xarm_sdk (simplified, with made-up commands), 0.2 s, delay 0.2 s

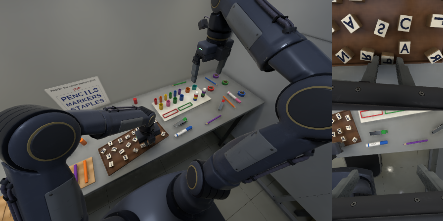R 336 -365 377, 0 0 -100, 0 -100 0, 110. L 347 -99 36, 0 0 -100, 4 -100 0, 31. Base. Camera 41 -37 648, 58 -30 -76, -46 -89 0
right.set_servo_cartesian([336.1, -365.4, 376.5, -179.9, 0.1, -0.1])
right.set_gripper_position(850)
left.set_servo_cartesian([346.9, -98.5, 36.2, -179.9, -0.1, 2.2])
left.set_gripper_position(242)
base.move(0.0, 0.0, 0.0)

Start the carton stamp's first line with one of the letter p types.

right.set_servo_cartesian([336.2, -365.5, 376.5, -179.9, 0.0, -0.1])
left.set_servo_cartesian([346.5, -97.8, 27.9, -179.9, -0.1, 2.2])
left.set_gripper_position(2)
base.move(-0.1, 0.1, 0.0)
